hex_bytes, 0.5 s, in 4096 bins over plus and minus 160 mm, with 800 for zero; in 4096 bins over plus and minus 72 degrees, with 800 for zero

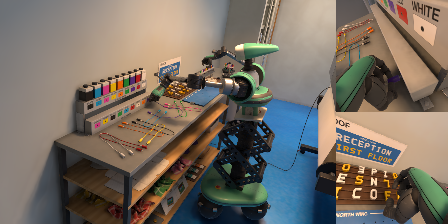R 379 528 2340, -27 96 1, -60 -18 78, 12, tips 17 28 107, 17 66 108, 6 43 75, -10 41 66, -22 39 60. L -54 719 1875, -28 95 15, 47 0 88, 0, tips 16 -37 105, 18 -59 108, 6 -45 63, -10 -43 56, -22 -42 51. Base. Camera 756, 4 39 92, 100 -9 0

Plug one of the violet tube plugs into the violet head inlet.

800800800800800800DFC80080080080080080080080080080080080080080080082481580D8138187D0FFF8117FF80B800800800800800800800800800800800800800800800
